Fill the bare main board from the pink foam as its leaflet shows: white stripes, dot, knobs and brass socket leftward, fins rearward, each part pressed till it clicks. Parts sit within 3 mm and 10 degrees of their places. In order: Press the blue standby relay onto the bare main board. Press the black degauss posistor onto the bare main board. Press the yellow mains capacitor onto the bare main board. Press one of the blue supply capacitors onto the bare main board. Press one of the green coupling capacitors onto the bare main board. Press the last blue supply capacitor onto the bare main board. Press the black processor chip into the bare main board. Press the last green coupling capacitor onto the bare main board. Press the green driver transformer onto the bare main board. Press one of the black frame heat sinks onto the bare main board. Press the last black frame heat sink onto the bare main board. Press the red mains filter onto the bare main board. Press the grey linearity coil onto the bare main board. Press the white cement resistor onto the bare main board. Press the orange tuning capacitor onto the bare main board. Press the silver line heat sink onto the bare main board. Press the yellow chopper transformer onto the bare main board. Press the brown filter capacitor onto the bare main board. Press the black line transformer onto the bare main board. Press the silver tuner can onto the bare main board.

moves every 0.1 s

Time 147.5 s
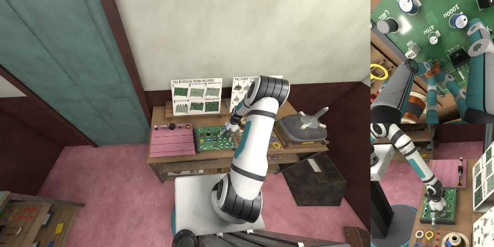C553 R583711387500600500491500600007t500488646i590471645m506510645r493509646l410471645e563565332

R500508500
Rm488483487r514482485
hold
R500503499
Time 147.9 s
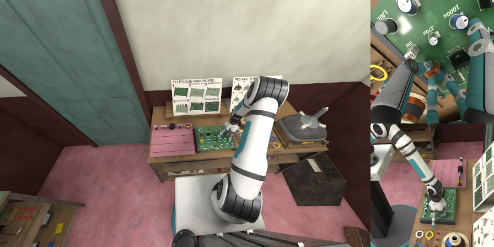C552 R583712387500600500491500600007t500488646i590471645m506510645r493510646l410471645e564566333

R500498499
R500498500
hold
hold
R500498500t500513493m494491494r507490494
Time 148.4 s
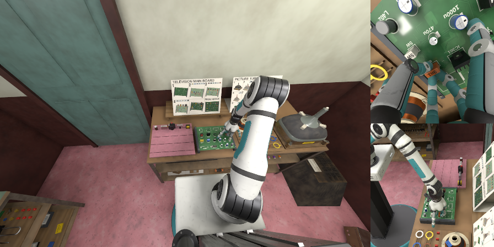C553 R583711386500600500491500600008t500488646i590471645m506511645r493510646l410471645e563565332

Rt500500499m500499500r500499500
R500497500t500499500m500501500r500501500
hold
R500495499t500501499m500501499r500501499
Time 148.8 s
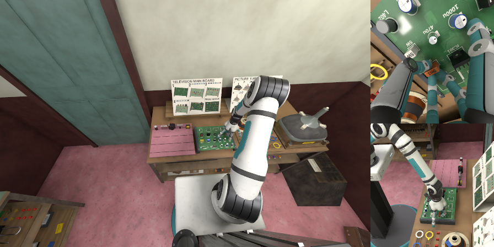C553 R583711387500600500491500600012t500485647i590471645m507512646r492511647l410471645e563565331

R500491499t500500499m501501499
R497484500t500496499i502499499m503503500r497504500l498500499
R492479501t500491499i512496493m506507501r495507500l488496493
R480478503t500489500i513496492m507509501r493509500l486495491
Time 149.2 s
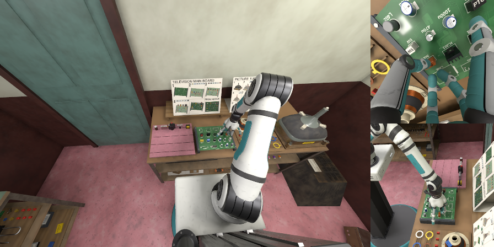C553 R580704387500600500491500600023t500479646i596469642m511516646r489515646l405469642e561561329

R468481506i513496492m505506500l486495491
R457489509i512496491m503503501l488496491
R450495511t500499500i510496492l490497492
R447499511i505498495
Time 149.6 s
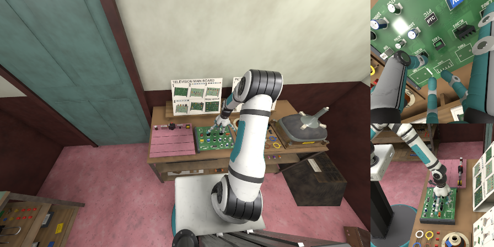C553 R561700392500600500491500600035t500474646i609465633m515521647r485521646l390464632e552557328

R447499511i504499496
R448500511i503499497l498499498
R448499511
R447499511500501501500
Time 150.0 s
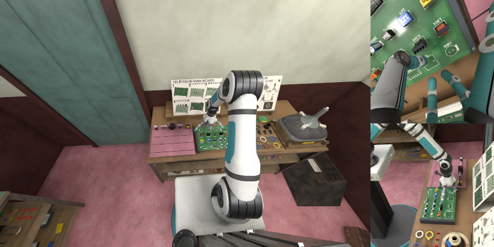C553 R539700397501600500491500600035t500474646i612463629m515521647r485521646l388463629e540559331

R447499511
R448499512
R448499511
R447499511
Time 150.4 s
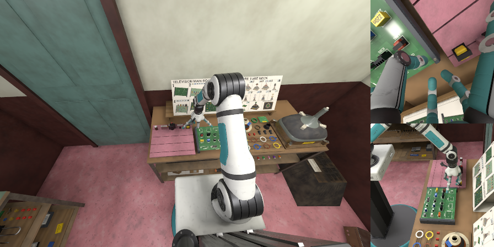C553 R516700402500600500492500600035t500474646i613463629m515521647r485521646l388463629e529562333

R448500511
R448500512501501501500
R449500511
R455504510
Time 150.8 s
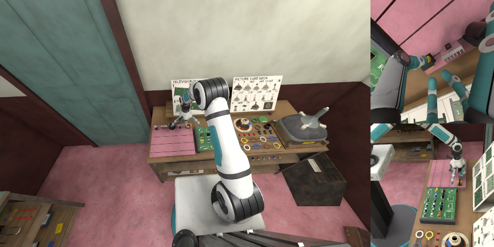C553 R494700407500600500493500600035t500474646i613463629m515521647r485521646l388463629e518568334

R463508508
R476512505
R488513502
R497511500
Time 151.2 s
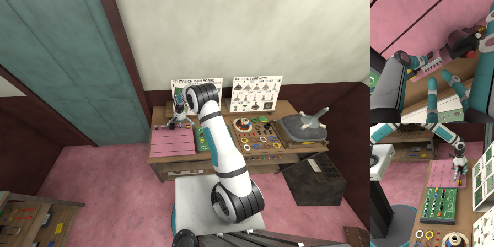C553 R485706409500600500493500600035t500474646i613463629m515521647r485521646l388463629e512575337

R500506499
R501501499500500500500
hold
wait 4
R502499499
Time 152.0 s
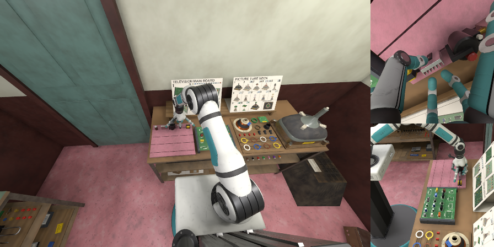C553 R485707409500600500493500600035t500474646i613463629m515521647r485521646l388463629e512576337

hold
hold
hold
R501509499t500503500m498496499r501498500
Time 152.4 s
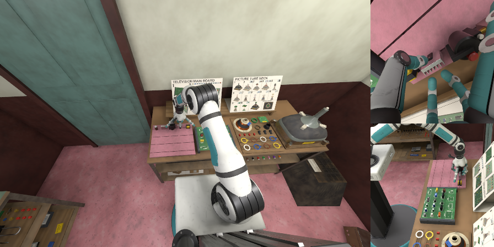C553 R485707409500600500493500600035t500474646i613463629m515521647r485521646l388463629e512576337

R501518498t500504500m497495499r502496500
R501520498m497495500
R500515499t500504500m497496500r503496500
R500508499t500504500m497496500r503497500
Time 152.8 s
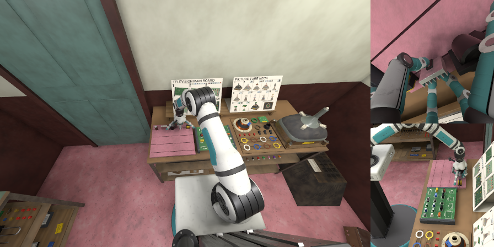C553 R485715409500600500493500600025t500479646i613463629m511515647r487517646l388463629e511581339

Rt500504500m497496500r503497500
R501499499t500504500m497496500r503496500
Rt500499500m500500499r503496500
Rt500499500m500500499r503496500
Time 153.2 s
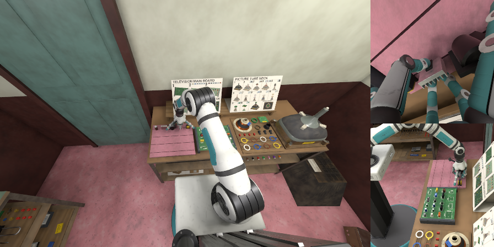C553 R485715409500600500493500600020t500480647i613463629m510514647r490514647l388463629e511582340

Rt500506498m496494497r502497498
Rt500516492i495502504m491487493r506491493l505502504
Rt500520489i494502505m489485491r508488491l506502505
Ri494502505m491485491l506502505
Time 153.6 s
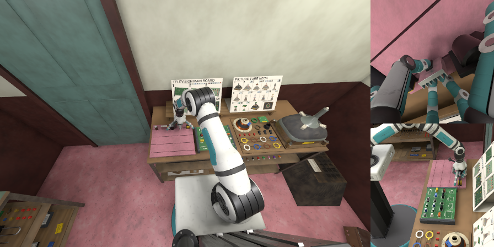C553 R485715409500600500493500600014t500482646i608465633m505512646r492513646l392465633e511582340

R501495500i494502505m495486492r506487492l506502505
R501491500i494502505l506502505
R501482499t500519489i494502504m496485492r506486492l506502504
R503475498t500519488i494502504m495485491r506486491l506502504
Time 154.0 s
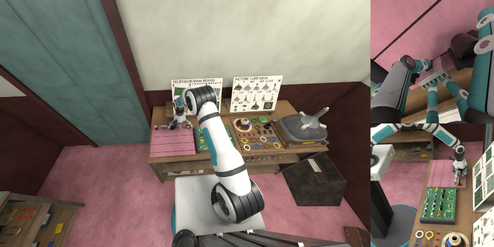C553 R485712408500600500493500600014t500482646i602467638m506512646r492513646l398467638e512579339

R510471498t500520488i494502504m495484491r506485491l506502504
R520473498i493502504l507502504
R534480497i493502504l507502504
R545489496t500520487i493502504l507502504
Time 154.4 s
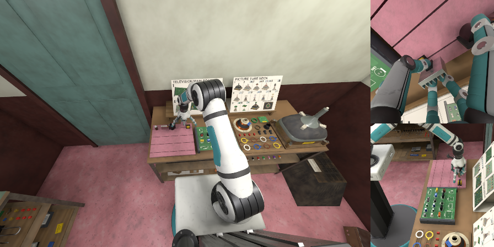C553 R496701408500600500493500600014t500482646i594469643m506512646r492512645l406469643e517570336

R552495495
R554498494i496501502m496484490r505485491l504501502
R555499494
R555499494t500521487m496482490r505484491
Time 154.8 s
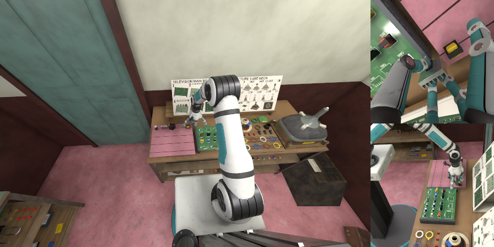C553 R518701406500600500493500600014t500482646i589471645m506511646r492512645l411471645e528566335

R555498495t500523486m495482490r506483490
R555499495
R555500494t500524484m495481488r506482489
R555500494
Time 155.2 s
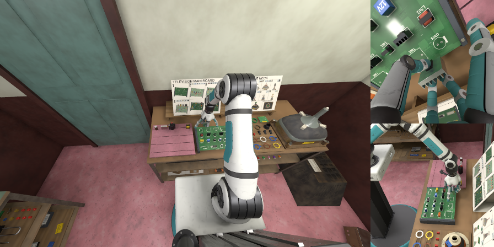C553 R541701404500600500493500600014t500482646i589471645m506511646r492512645l411471645e539563334

R553503494t500525483m495480487
R550508495r506482488
R539513496
R527514497m496480488
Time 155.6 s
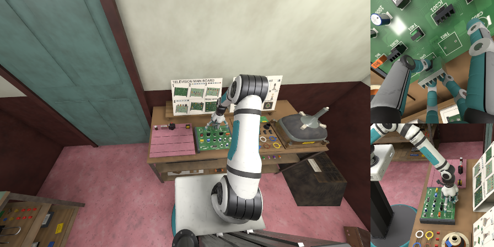C553 R560705402499600500493500600013t500482646i589471645m506511645r492512645l411471645e549565335

R513511498
R505505499
R501501499
Rt499525483m496479488r505482489
hold
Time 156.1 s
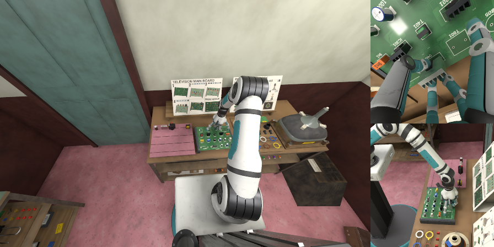C553 R562708402500600500493500600014t500482646i589471645m506511646r492511645l411471645e551567336

hold
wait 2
R499499500
Rt499526483m497479488r504482490
hold
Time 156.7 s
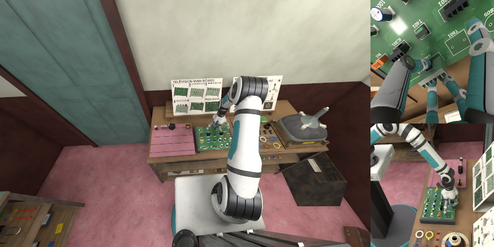C553 R562708402500600500493500600014t500482646i589471645m506511646r492512645l411471645e551567336

hold
R501501499500503500500
R501502499500506500500
R501503499t499526483m498479488r503481490
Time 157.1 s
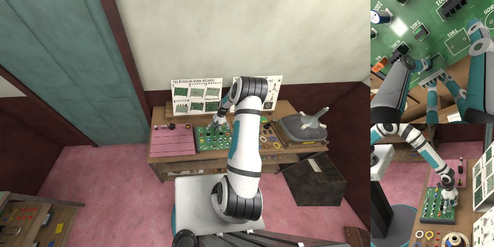C553 R562709402500600500498500600014t500482646i589471645m506511646r491512645l411471645e551568336

R500503499
R500505499
R500507499
R500508499
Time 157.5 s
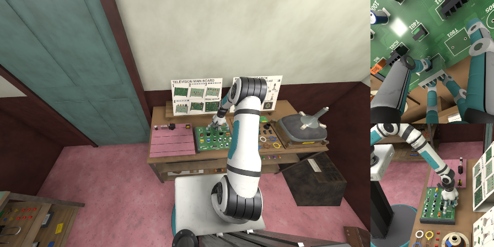C553 R562710402500600500498500600014t500482646i589471645m506511646r491512645l411471645e551569338

R500510499t499526483m499479489
hold
Rt500524484m489483486r512484487
R500503498
